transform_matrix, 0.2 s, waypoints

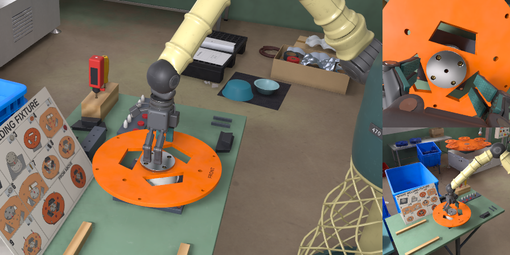R 785 -240 129, 0 0 -100, -65 -76 -1, 110. Base. Camera 1308 813 911, -44 -74 -51, -88 46 9
matrix: 0.760 -0.650 0.005 0.785 -0.650 -0.760 0.003 -0.240 0.001 -0.006 -1.000 0.129; gripper: 0.110
base: 0.000 0.000 0.000

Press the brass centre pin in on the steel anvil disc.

matrix: 0.760 -0.650 0.005 0.785 -0.650 -0.760 0.003 -0.240 0.002 -0.006 -1.000 0.132
